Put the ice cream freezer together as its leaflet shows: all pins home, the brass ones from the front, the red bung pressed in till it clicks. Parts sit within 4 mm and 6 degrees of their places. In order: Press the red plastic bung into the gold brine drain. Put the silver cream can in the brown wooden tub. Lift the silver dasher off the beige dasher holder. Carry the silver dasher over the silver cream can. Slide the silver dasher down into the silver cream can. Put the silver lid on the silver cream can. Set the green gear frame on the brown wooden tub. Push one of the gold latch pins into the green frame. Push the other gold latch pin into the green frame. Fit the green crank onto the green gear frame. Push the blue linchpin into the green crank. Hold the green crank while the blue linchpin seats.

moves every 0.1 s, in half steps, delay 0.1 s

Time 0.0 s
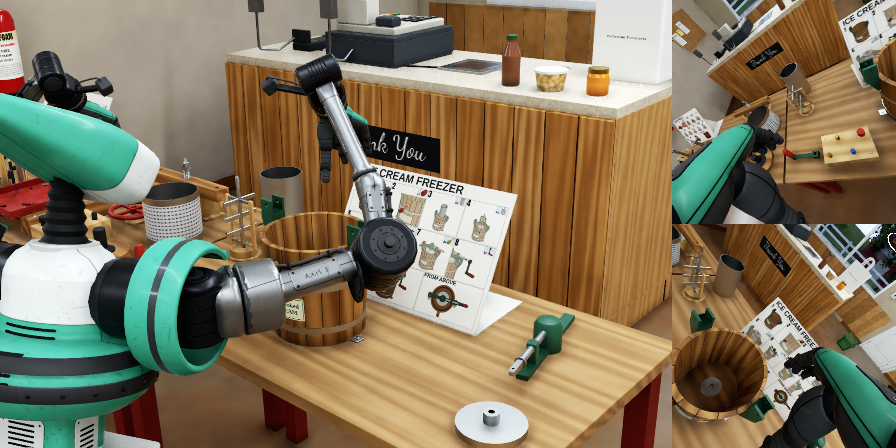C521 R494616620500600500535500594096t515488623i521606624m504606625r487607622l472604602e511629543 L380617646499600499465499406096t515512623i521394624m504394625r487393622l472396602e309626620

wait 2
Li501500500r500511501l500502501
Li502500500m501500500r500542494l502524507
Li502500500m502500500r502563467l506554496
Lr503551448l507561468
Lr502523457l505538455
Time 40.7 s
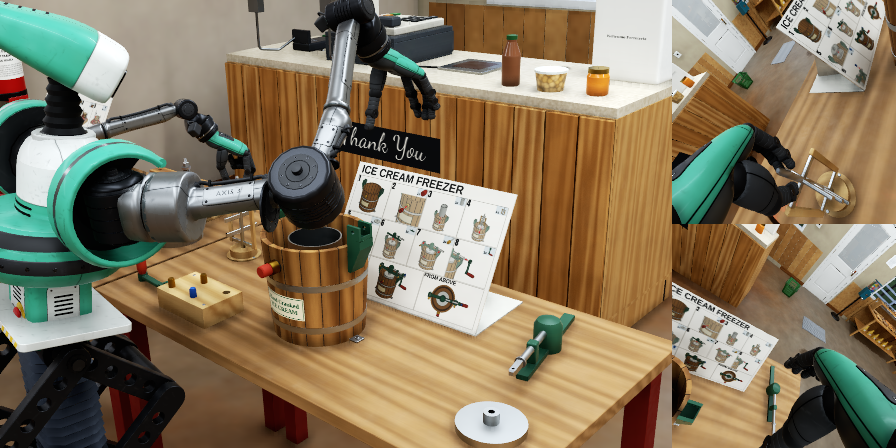C521 R521591610500600500581500559096t515488623i521606624m504606625r487607622l472604602e485597532 L429665744500600501401500484011t515467624i524442626m506439625r490460566l478461560e331623704

Lt500496500i500506499m500504500
Lt499496500i500507499m500505500
Lt499496500i500505500m500505500
Lt500495500m500505500
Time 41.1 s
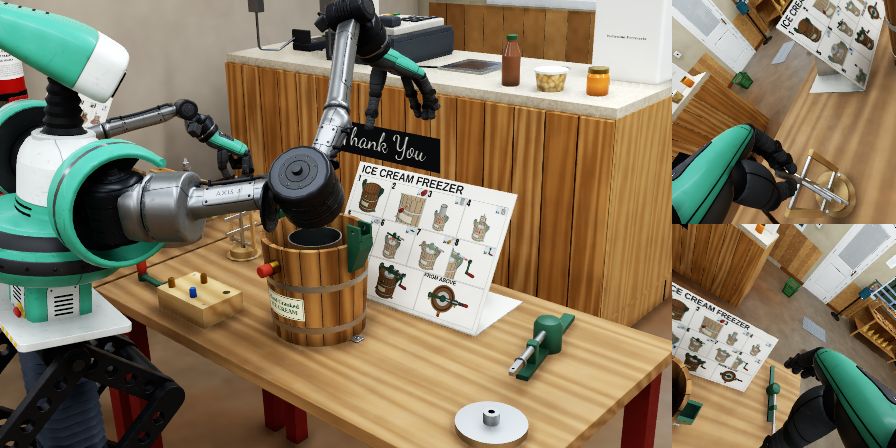C521 R521591610500600500581500559096t515488623i521606624m504606625r487607622l472604602e485597532 L429665744500600501401500484003t515464625i524448626m506444625r490460566l478461560e331623704

Lt500497499i499500499m500501499r500500499
Lt501493497i499502498m500502498r500500498l501500498
Lt501491496m500503497r500500497l501500497
Lt501493498i499503499m500504498r500500497
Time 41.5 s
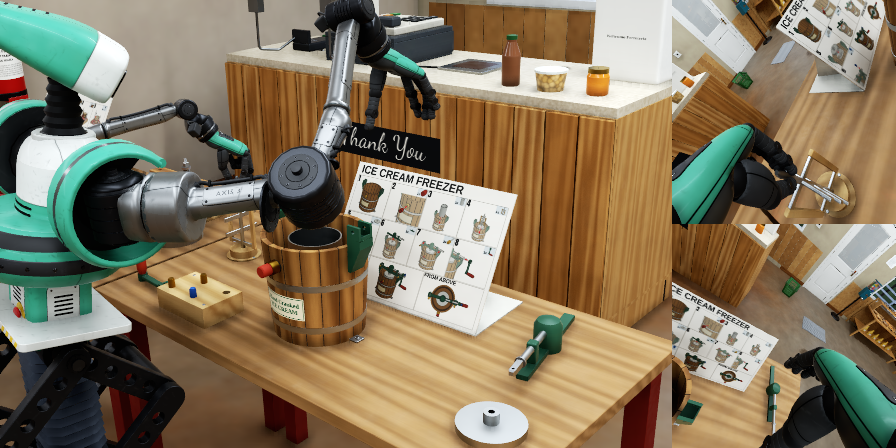C521 R521591610500600500581500559096t515488623i521606624m504606625r487607622l472604602e485597532 L429665744500600501401500484001t515462624i524449625m506443625r490460564l479461558e331624704

Lt500495499r500500497l501500497
Lt500496499r500500497
Lr500500497l500500498
Li500502500r500499498l500499498
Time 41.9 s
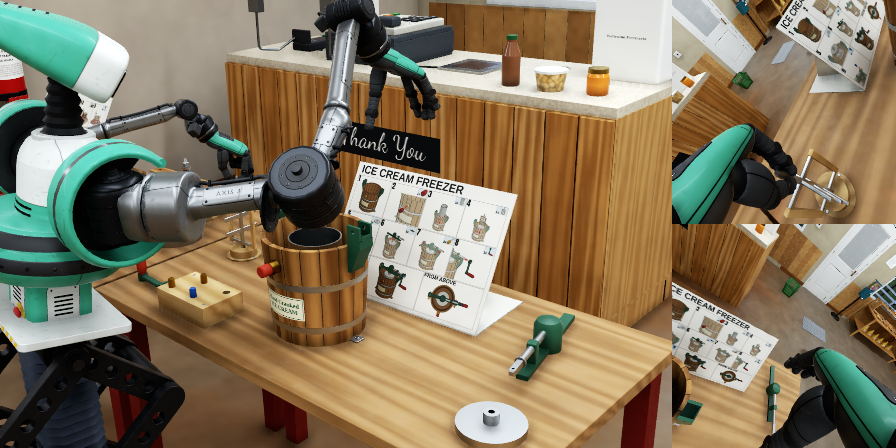C521 R521591610500600500581500559096t515488623i521606624m504606625r487607622l472604602e485597532 L429665744500600501401500484001t515462624i523449625m506444625r490460561l479461555e331623704

L500488500
L500468500e501488503
L501450498t500494498i499502499r499499499l500499499e505482506
L499442497t501493498m500505498
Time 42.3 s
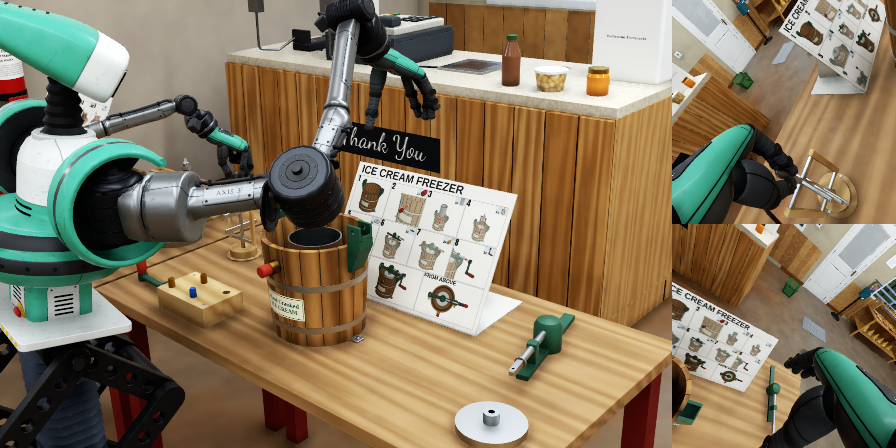C521 R521591610500600500581500559096t515488623i521606624m504606625r487607622l472604602e485597532 L429659744500600501401500484001t515462624i524449625m506444625r490459560l479460554e331621704

L505438491t501492498i499503499r500499498l500499498
L517436478r500499498
L532436460m499505498r500499498
L544432442
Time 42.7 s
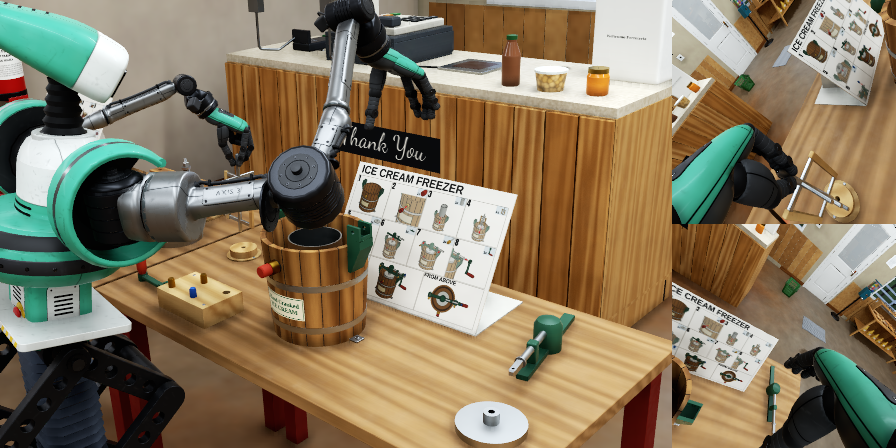C521 R521591610500600500581500559096t515488623i521606624m504606625r487607622l472604602e485597532 L433646739500600501401500484000t515462624i524449626m507444625r490458557l478459552e334620705

L552432430502500501500t500492497r500499499l500500499
L553434427
L550438423
L548440423
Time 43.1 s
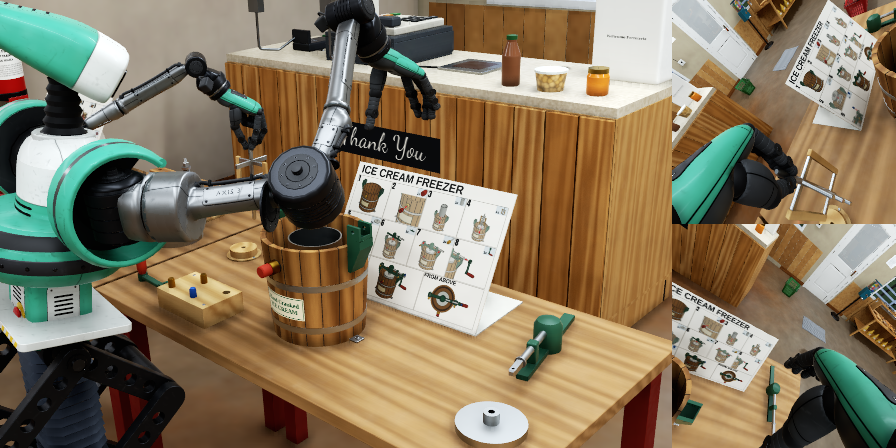C521 R521591610500600500581500559096t515488623i521606624m504606625r487607622l472604602e485597532 L444632724499600502401500484000t515461624i524449625m506444625r490457556l478459551e345618707

L548440421e558484502
L549442419503500499500e559478500
L548444417m500506498
L546448414500500500500
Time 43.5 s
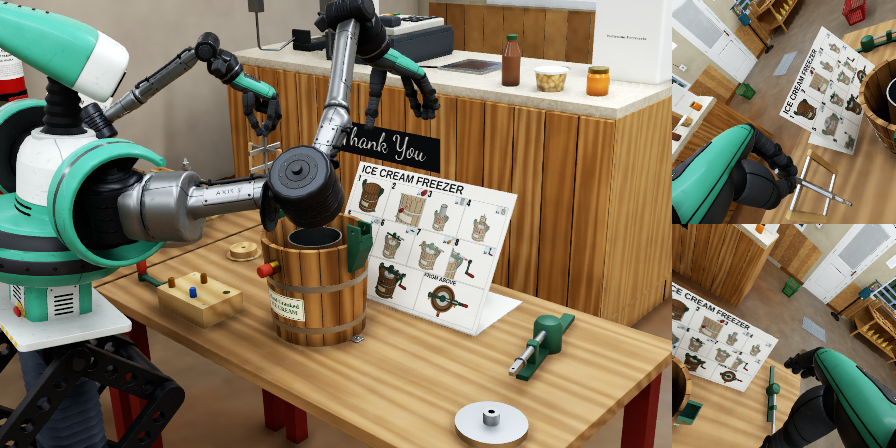C521 R521591610500600500581500559096t515488623i521606624m504606625r487607622l472604602e485597532 L456618704500600503401500484000t515462624i524449625m506444626r490457556l478459551e358614706

L544448413
L544450413
L543452411
L544454409
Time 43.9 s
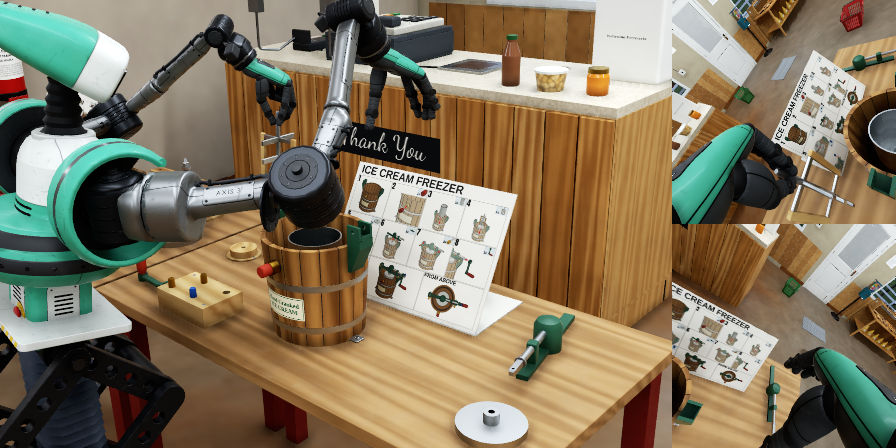C521 R521591610500600500581500559096t515488623i521606624m504606625r487607622l472604602e485597532 L466608685500600503401500484000t515462624i524450625m506444626r490457556l478459551e374609703

L542458406498500499500
L541462406
L539466403e560464463
L538472401498500499500e560464456
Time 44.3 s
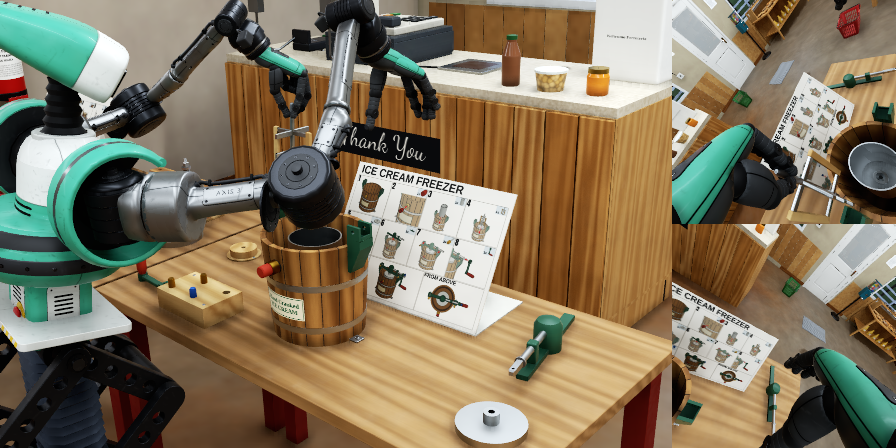C521 R521591610500600500581500559096t515488623i521606624m504606625r487607622l472604602e485597532 L475601664500600502401500484000t515462624i524450625m506444626r490457556l478459551e389602695

L533484403e554474456
L532498407498500499500e547484458
L522514429t499492498m500506497r500499499
L510526461497500497500
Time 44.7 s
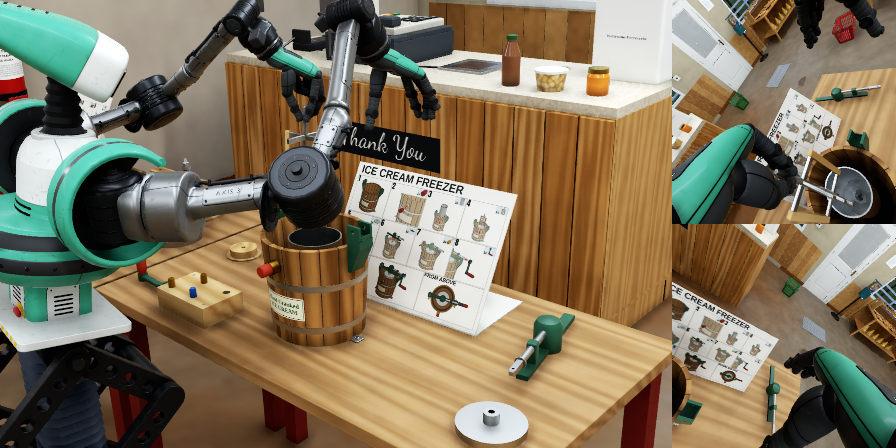C521 R521591610500600500581500559096t515488623i521606624m504606625r487607622l472604602e485597532 L480602646500600501401500484000t515462624i524450625m506444626r490457556l478459551e399598686

L502532488495500494500
L497528503495500494500
L494524505494500494500
L495524503494500494500
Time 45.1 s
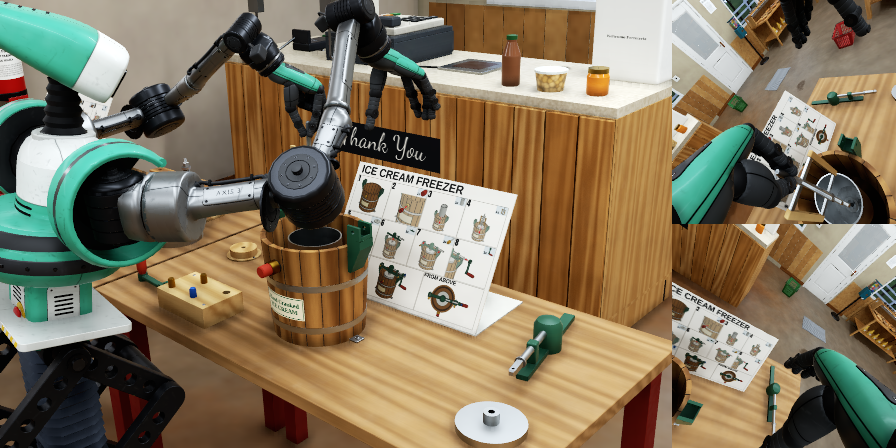C521 R521591610500600500581500559096t515488623i521606624m504606625r487607622l472604602e485597532 L480608646503600498401503483000t515462625i524450625m506445626r490456556l478459551e397604688

L495524503494500494500
L494524505494500494500
L494522505494500494500
L494520505495500496500
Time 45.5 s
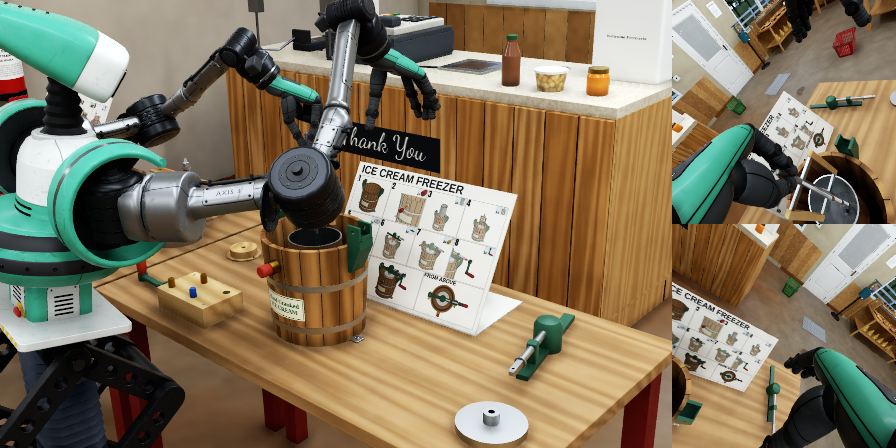C521 R521591610500600500581500559096t515488623i521606624m504606625r487607622l472604602e485597532 L480613646508599493402507483000t515462625i524450625m506445626r490456556l478459551e394610691

L495516503497500497500
Li500501499m499507496
hold
hold
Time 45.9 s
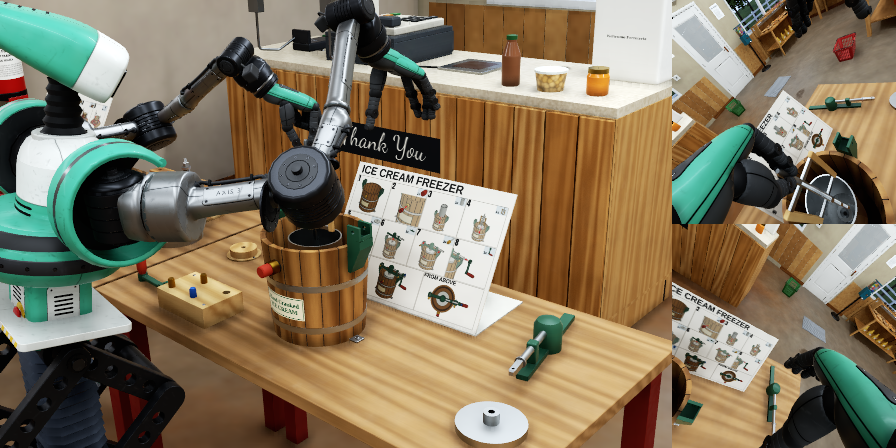C521 R521591610500600500581500559096t515488623i521606624m504606625r487607622l472604602e485597532 L479616647509599492402508483000t515462625i524450625m506445625r490456556l478459551e392612692

hold
L497510501499512496500
L495522503500520494500
L495522503501514496500
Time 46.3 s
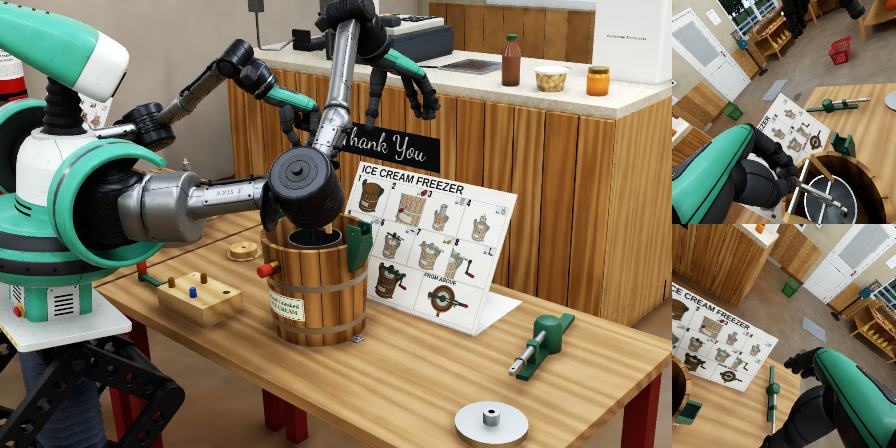C521 R521591610500600500581500559096t515488623i521606624m504606625r487607622l472604602e485597532 L479619647511599491401510492000t515462624i524450625m506445625r490456556l478459551e390615694

L497514501501506498500
L497508501
L495502503
L492500506
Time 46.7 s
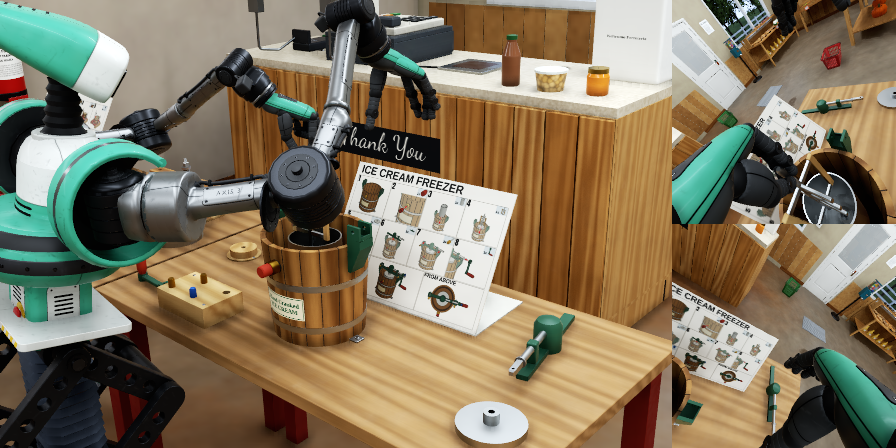C521 R521591610500600500581500559096t515488623i521606624m504606625r487607622l472604602e485597532 L478620647512599491401511493000t515461624i524449625m506445625r490456556l478459551e388617695

L489502509
L488502511
L491502508
L501506504498500506500
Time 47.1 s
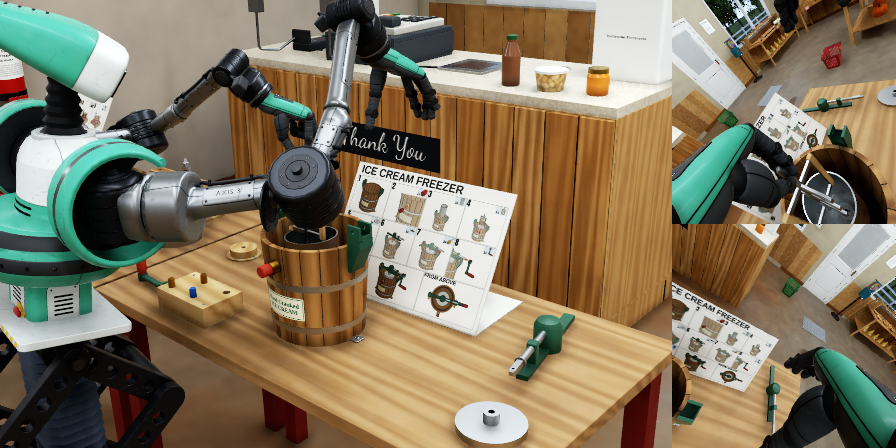C521 R521591610500600500581500559096t515488623i521606624m504606625r487607622l472604602e485597532 L476621649511599490401510493000t515461624i524449625m506445625r490456556l478459551e386618696

L510510501499500510500
L518514497501500517500
L523516495499500523500
L524518491500500521500
